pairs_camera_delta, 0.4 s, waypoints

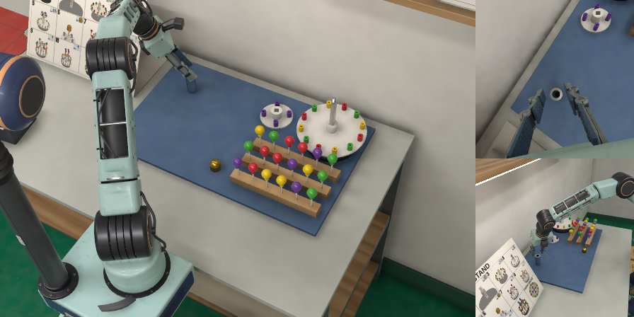R -144 -259 1892, 49 44 75, 26 75 -61, 44. Base. Camera 1421, -6 -62 -78

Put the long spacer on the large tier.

position x=+2 y=+18 z=+23 rotation rx=+0.2 ry=-0.1 rz=+0.0 | base forward=+0 left=+0 turn_left=+0.0
